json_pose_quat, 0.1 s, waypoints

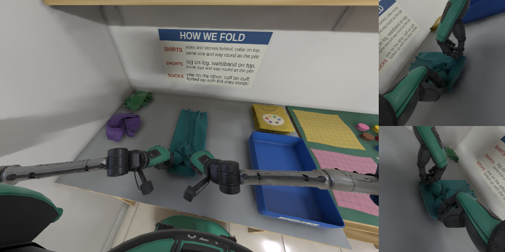R 328 18 40, 4 2 -100, 78 62 4, 0, tips 17 45 124, 22 58 125, 4 58 126, -12 53 121, -28 54 109. L 326 149 40, 4 -2 -100, -80 60 -5, 0, tips 16 -47 123, 20 -62 125, 4 -59 125, -12 -55 122, -27 -57 109. Base. Head 9 43. Camera 123 13 544, 65 11 -75, 15 -99 -1
{"right": {"position": [0.328, 0.018, 0.040], "rotation": [0.014, 0.436, 0.900, 0.017], "gripper": 0.000, "thumb": [0.017, 0.045, 0.124], "index": [0.022, 0.058, 0.125], "middle": [0.004, 0.058, 0.126], "ring": [-0.012, 0.053, 0.121], "little": [-0.028, 0.054, 0.109]}, "left": {"position": [0.326, 0.149, 0.040], "rotation": [0.013, -0.445, 0.895, -0.020], "gripper": 0.000, "thumb": [0.016, -0.047, 0.123], "index": [0.020, -0.062, 0.125], "middle": [0.004, -0.059, 0.125], "ring": [-0.012, -0.055, 0.122], "little": [-0.027, -0.057, 0.109]}, "base": [0.000, 0.000, 0.000], "head": [0.151, 0.751]}

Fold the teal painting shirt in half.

{"right": {"position": [0.344, 0.018, 0.070], "rotation": [0.013, 0.444, 0.896, 0.020], "thumb": [0.019, 0.074, 0.108], "index": [0.020, 0.041, 0.118], "middle": [0.005, 0.049, 0.121], "little": [-0.027, 0.055, 0.109]}, "left": {"position": [0.341, 0.149, 0.069], "thumb": [0.019, -0.074, 0.108], "index": [0.020, -0.046, 0.119], "middle": [0.005, -0.051, 0.121], "little": [-0.028, -0.058, 0.109]}, "base": [-0.001, 0.000, 0.000], "head": [0.149, 0.750]}
